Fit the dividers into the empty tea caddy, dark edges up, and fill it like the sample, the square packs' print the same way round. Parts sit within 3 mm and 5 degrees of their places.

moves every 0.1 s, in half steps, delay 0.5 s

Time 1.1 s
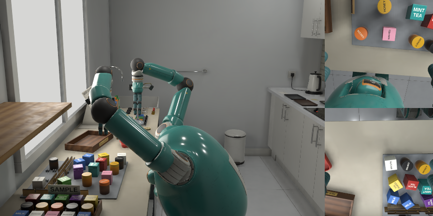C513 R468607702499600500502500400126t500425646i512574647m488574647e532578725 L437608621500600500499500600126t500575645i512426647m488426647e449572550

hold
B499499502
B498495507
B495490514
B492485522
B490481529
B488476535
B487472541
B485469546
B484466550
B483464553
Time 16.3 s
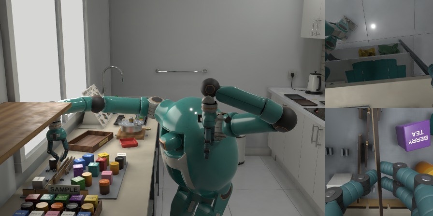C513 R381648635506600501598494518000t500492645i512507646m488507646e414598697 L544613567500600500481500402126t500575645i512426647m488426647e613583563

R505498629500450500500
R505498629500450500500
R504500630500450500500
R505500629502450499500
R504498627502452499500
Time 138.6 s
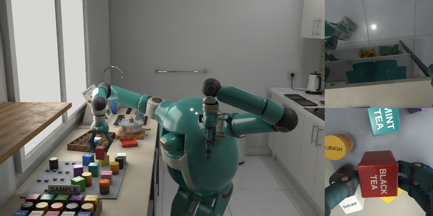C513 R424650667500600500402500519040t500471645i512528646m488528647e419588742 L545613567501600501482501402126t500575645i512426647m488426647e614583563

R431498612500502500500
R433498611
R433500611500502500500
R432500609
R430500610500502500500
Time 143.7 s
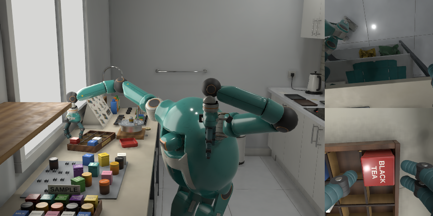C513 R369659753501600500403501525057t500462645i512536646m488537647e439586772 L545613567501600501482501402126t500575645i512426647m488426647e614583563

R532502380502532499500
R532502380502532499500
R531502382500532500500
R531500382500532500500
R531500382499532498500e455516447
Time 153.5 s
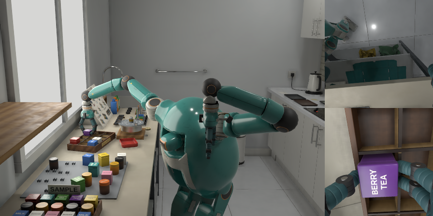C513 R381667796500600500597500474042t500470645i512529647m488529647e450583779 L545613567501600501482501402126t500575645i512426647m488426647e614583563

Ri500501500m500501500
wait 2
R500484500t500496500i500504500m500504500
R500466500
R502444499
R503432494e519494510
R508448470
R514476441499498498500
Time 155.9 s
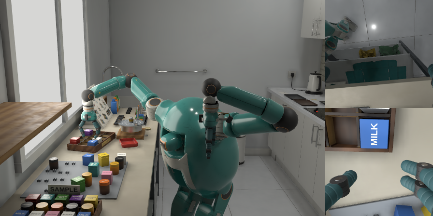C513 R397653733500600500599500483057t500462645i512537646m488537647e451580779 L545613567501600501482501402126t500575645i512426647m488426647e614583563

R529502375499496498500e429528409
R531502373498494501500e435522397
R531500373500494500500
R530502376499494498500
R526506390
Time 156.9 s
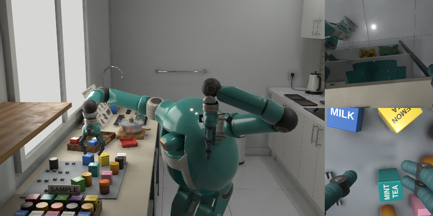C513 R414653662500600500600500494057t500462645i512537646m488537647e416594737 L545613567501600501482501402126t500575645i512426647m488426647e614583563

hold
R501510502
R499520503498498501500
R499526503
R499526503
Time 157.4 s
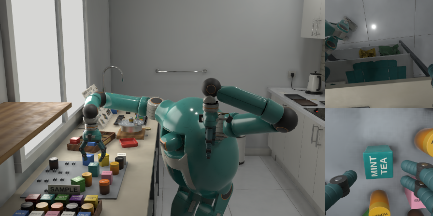C513 R417656650500600500600500495057t500462645i512537646m488537647e413597725 L545613567501600501482501402126t500575645i512426647m488426647e614583563

R501528502
R500530500
R500524500
R500516500
hold
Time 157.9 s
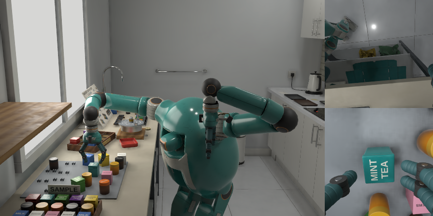C513 R417659651500600499600500496057t500462645i512537646m488537647e413599726 L545613567501600501482501402126t500575645i512426647m488426647e614583563

hold
hold
Rt500505500i500495500m500495500
hold
Rt500505500i500495500m500495500
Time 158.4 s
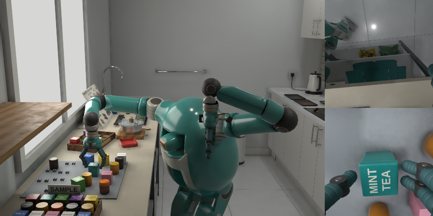C513 R417665651500600500600500497057t500462645i512537646m488537647e412601726 L545613567501600501482501402126t500575645i512426647m488426647e614583563

Rt500505500i500495500m500495500
Rt500505500i500495500m500495500
Rt500505500i500495500m500495500
Rt500502500i500495500m500495500
Rt500504499i500498499m500497499
Rt500509498i500495499m500494499
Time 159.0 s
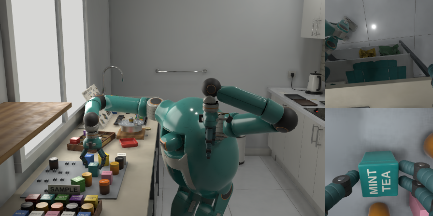C513 R417666651500600499600500497049t500467646i512533647m488533647e412602726 L545613567501600501482501402126t500575645i512426647m488426647e614583563

Rt500514496i500491498m500491498
R500494500t500514496m500490497
R500480500t500514496i500489497m500489497
R500456500
R500430500
R501418502e506460499
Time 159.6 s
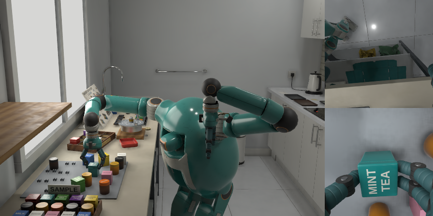C513 R417666651500600499600500497041t500471646i512529647m488529647e412602726 L545613567501600501482501402126t500575645i512426647m488426647e614583563

R500420504
R492442523
R480474553502502499500
R469490583502504499500
R462498605500506500500
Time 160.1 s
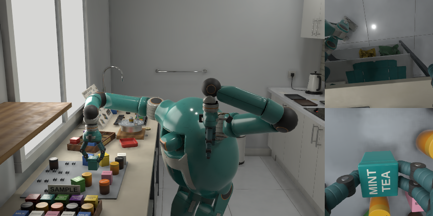C513 R417657651500600499600500496040t500471645i512528646m488528647e413598726 L545613567501600501482501402126t500575645i512426647m488426647e614583563

R459500616500506500500
R457500620500506500500
R455498618500506500500
R457498620501506502500
R457500617501506502500
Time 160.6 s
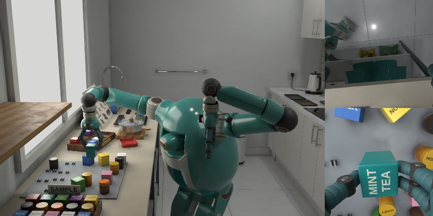C513 R412644664500600500600500494040t500471645i512528646m488528647e416592736 L545613567501600501482501402126t500575645i512426647m488426647e614583563

R457500620502506499500
R457500617502506499500
R457498617500506500500
R456498616501506502500e544488532
R455498618501506502500e536494526
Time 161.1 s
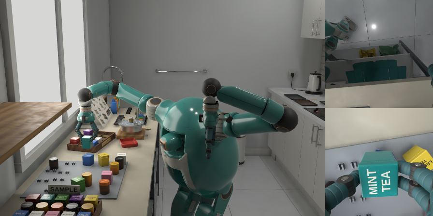C513 R400645696500600499599500488040t500471645i512528646m488528647e430587762 L545613567500600501482501402126t500575645i512426647m488426647e614583563

R457500617500506500500
R457500617500506500500
R457500617501506502500
R458498615501506502500
R463504600501506502500
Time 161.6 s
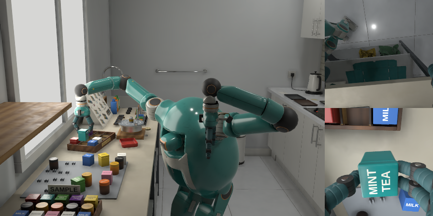C513 R388645728500600500599500483040t500471645i512528646m488528647e444582775 L545613567500600501482501402126t500575645i512426647m488426647e614583563

R474514571500504500500
R483532542
R491550517
R498552504
R502538499
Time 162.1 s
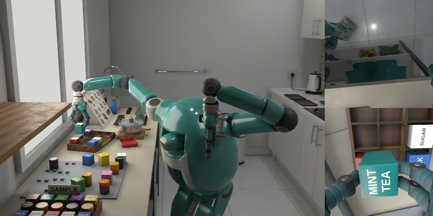C513 R376644759500600500597500477040t500471645i512528646m488528647e449581777 L545613567500600501482501402126t500575645i512426647m488426647e614583563

R502520499
hold
hold
hold
hold
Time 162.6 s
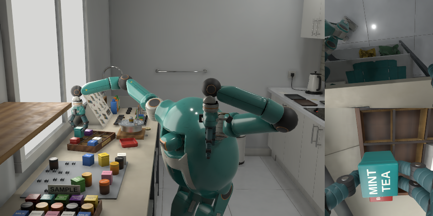C513 R373655767500600500597500476040t500471645i512528646m488528647e446582776 L545613567501600501482501402126t500575645i512426647m488426647e614583563

hold
R499498498
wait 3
R498508501500502500500
R499518503500504500500
R499532503
R501538502
R500536500
R500526500
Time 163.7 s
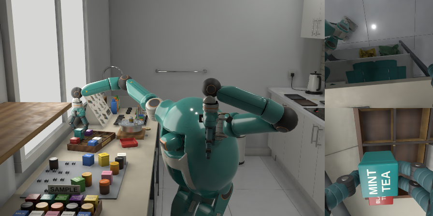C513 R373656767500600500597500476040t500471645i512528646m488528647e446582776 L545613567501600501482501402126t500575645i512426647m488426647e614583563

R500518500
R500510500
R500504500
hold
hold
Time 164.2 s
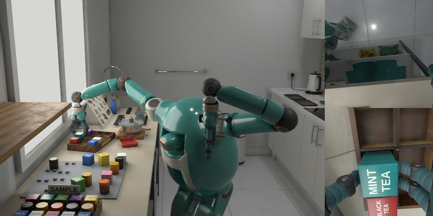C513 R373664767500600500597500474040t500471645i512528646m488528647e444584775 L545613567501600501482501402126t500575645i512426647m488426647e614583563

hold
R500502500
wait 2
Rt500507498i500495499m500494499
Rt500501500i500500501m500500501
Rt500499500i500501500m500502500
Rt500497500i500503500m500503500
Rt500496500i500504500m500504500
Ri500503500m500503500
hold
R500500500
Ri500501500
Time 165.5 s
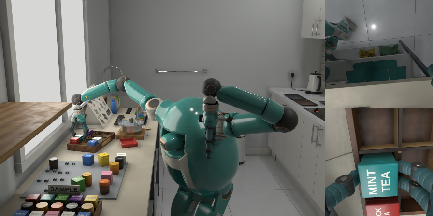C513 R373667767500600500597500474043t500470645i512530647m488530647e443584775 L545613567501600501482501402126t500575645i512426647m488426647e614583563

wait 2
R500486500t500498500i500502500m500502500
R500468500
R502444499t500498500
R503432494500496500500e515496510
R510448469500482500500
R518476439500466500500
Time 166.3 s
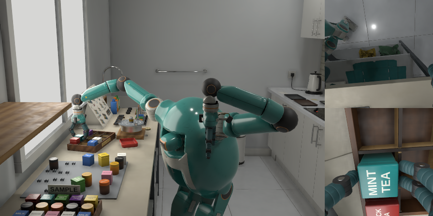C513 R373667767500600500597500474050t500466645i512533647m488533647e443584775 L545613567501600501482501402126t500575645i512426647m488426647e614583563

R526494409500448500500
R530500388500436500500
R533502377499430498500
R534502371499428498500
R533500374500430500500
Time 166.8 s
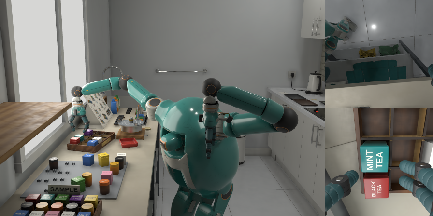C513 R374654765500600500598500480053t500464645i512535647m488535647e447583777 L545613567501600501482501402126t500575645i512426647m488426647e614583563

R533500374500430500500
R534502376499430498500
R533502374499430498500
R533502374499430498500
R535500373497428499500e444514435
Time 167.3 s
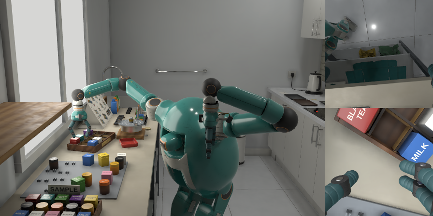C513 R382653735500600500593500536053t500464645i512535647m488535647e444583775 L545613567501600501482501402126t500575645i512426647m488426647e614583563

R534500376498430501500e444516428
R533498374498430501500e445518417
R533504374499430498500e447522408
R533500374499430498500e453518400
R535502373499430498500e460520396
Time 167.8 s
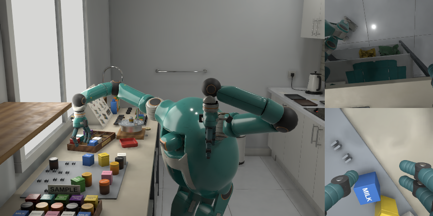C513 R393653698500600500546499589053t500464645i512535647m488535647e431588764 L545613567501600501482501402126t500575645i512426647m488426647e614583563

R533498374497430499500e469518386
R534500376497430499500e479516388
R534502376498430501500
R534504379498432501500
R532506391497440499500
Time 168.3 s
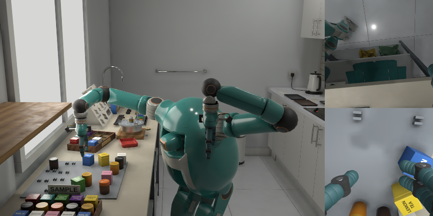C513 R402653664501600501481499598053t500464645i512535647m488535647e417593741 L545613567501600501482501402126t500575645i512426647m488426647e614583563

R521512425499458498500
R512514456498474501500
R504510484
R501504497
R498502501500500500500
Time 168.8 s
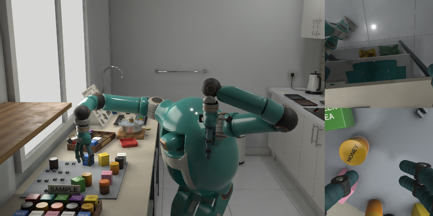C513 R411654632500600500426500568053t500464645i512535647m488535647e412597709 L545613567501600501482501402126t500575645i512426647m488426647e614583563

hold
R500500500
R500502500
R500518500
R501536497
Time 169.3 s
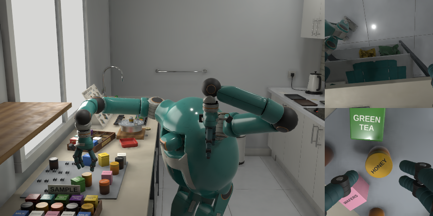C513 R414656623500600500416500554053t500464645i512535647m488535647e414600698 L545613567501600501482501402126t500575645i512426647m488426647e614583563

R501540497
R500534500
R500524500
R500516500
R500508500
hold
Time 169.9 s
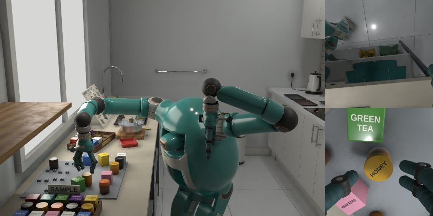C513 R414660623500600500416500554053t500464645i512535647m488535647e414601698 L545613567501600501482501402126t500575645i512426647m488426647e614583563

hold
Rt500504500i500496500m500496500
Rt500505500i500495500m500495500
Rt500505500m500495500
Rt500505500i500495500m500494500
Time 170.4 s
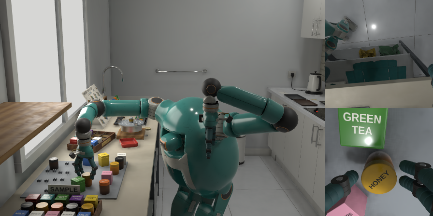C513 R414665623500600500416500554053t500464645i512535647m488535647e413604698 L545613567501600501482501402126t500575645i512426647m488426647e614583563

Rt500505500i500495500m500494500
Rt500505500i500495500m500494500
Rt500499500i500495500m500499500
Rt500501500i500499500m500498499
Rt500507498i500496499m500494498
Rt500514496i500493498m500490497
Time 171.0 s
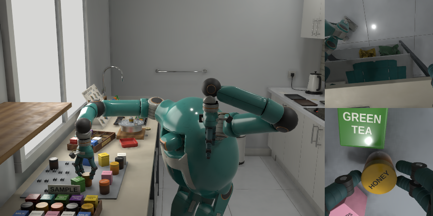C513 R414665623500600500416500554042t500470645i512529647m488529647e413604698 L545613567501600501482501402126t500575645i512426647m488426647e614583563

R500498500t500518495i500489497m500487497
R500486500
R500470500i500489497
R500448500t500515496
R498436504
R488450519499506498500
R472478539500512500500
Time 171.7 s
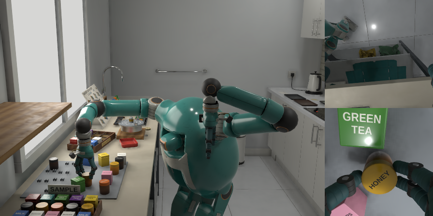C513 R414665623500600500416500554037t500472645i512526646m488527647e413604698 L545613567501600501482501402126t500575645i512426647m488426647e614583563

R456494567500522500500e492488562
R442498591500528500500e494488585
R437500606500532500500e498490596
R442500610502532499500
R447498612502532499500
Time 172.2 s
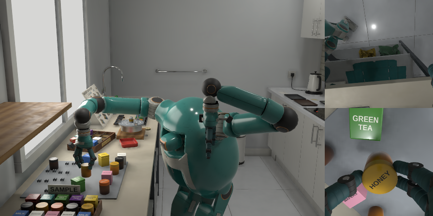C513 R413653624500600500417500556036t500473645i512526646m488527647e413599700 L545613567500600501482501402126t500575645i512426647m488426647e614583563

R452498613500532500500
R456498616501534502500
R462498617501532502500
R465500620500532500500
R471500621502532499500
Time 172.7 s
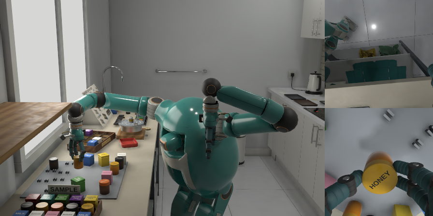C513 R400653645500600500431500573036t500473645i512526646m488527647e412596722 L545613567500600501482501402126t500575645i512426647m488426647e614583563

R475498621502532499500
R479498623500534500500
R485498625501534502500
R491498623501532502500
R497498622500532500500
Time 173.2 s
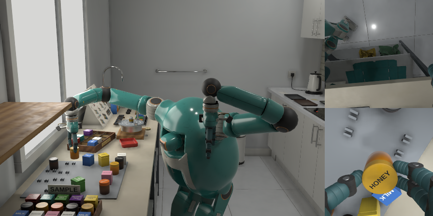C513 R386653679500600499459501591036t500473645i512526646m488527647e419593747 L545613567500600501482501402126t500575645i512426647m488426647e614583563

R501500622500532500500
R505498624502532499500
R510498624502532499500e560478539
R516498623500532500500e562482538
R522500617501532502500
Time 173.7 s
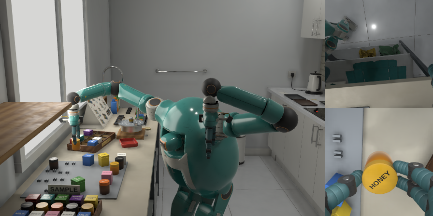C513 R381653712500600499488501599036t500473645i512526646m488527647e433587766 L545613567500600501482501402126t500575645i512426647m488426647e614583563

R523502603501528502500
R519506581500522500500
R511512547500512500500
R504518519502506499500
R502512503
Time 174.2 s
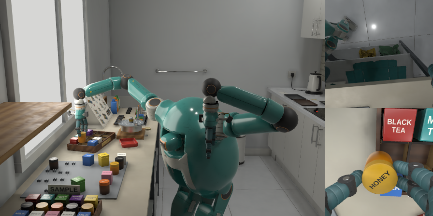C513 R382653742500600499515501599036t500473645i512526646m488527647e449581778 L545613567500600501482501402126t500575645i512426647m488426647e614583563

R500504500
hold
hold
R498508497
R497518495
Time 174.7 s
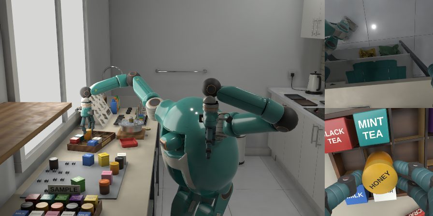C513 R387656763500600499535501594036t500473645i512526646m488527647e457578781 L545613567501600501482501402126t500575645i512426647m488426647e614583563

R498530497
R500538500
R500534500
R500526500
R500516500
R500510500
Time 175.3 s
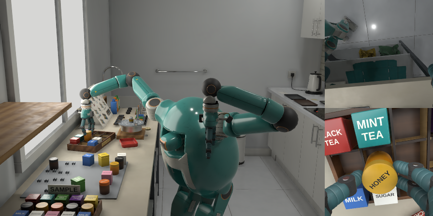C513 R387658763500600499535501594036t500473645i512526646m488527647e456578781 L545613567501600501482501402126t500575645i512426647m488426647e614583563

R500506500
hold
hold
R500498500
R502496499
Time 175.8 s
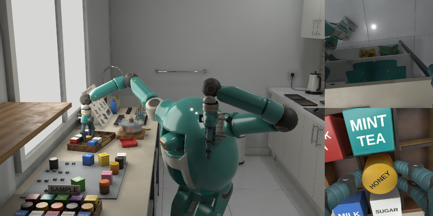C513 R387666763500600499535501594036t500473645i512526646m488527647e454579780 L545613567501600501482501402126t500575645i512426647m488426647e614583563

hold
hold
R500500500
R500504500
hold
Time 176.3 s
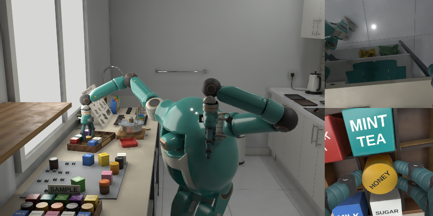C513 R387666763500600500535500594036t500473645i512526646m488527647e454579780 L545613567501600501482501402126t500575645i512426647m488426647e614583563

hold
Rt500511497i500491498m500490498
Rt500504499i500497499m500496499
Rt500499500i500501500m500501500
Rt500498500i500502500m500502500
Rt500497500i500503500m500503500
